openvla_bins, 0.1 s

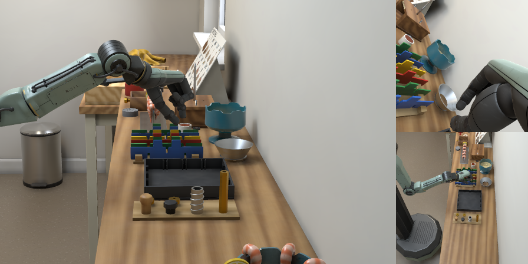R -52 -45 1763, 41 85 33, 57 -52 64, 4, tips 20 40 149, 22 72 150, 8 53 90, -14 48 80. Camera 591, 2 -96 -27

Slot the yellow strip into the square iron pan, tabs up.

126 126 143 122 114 119 8 128 128 128 127 128 128 128 128 128 128 128 128
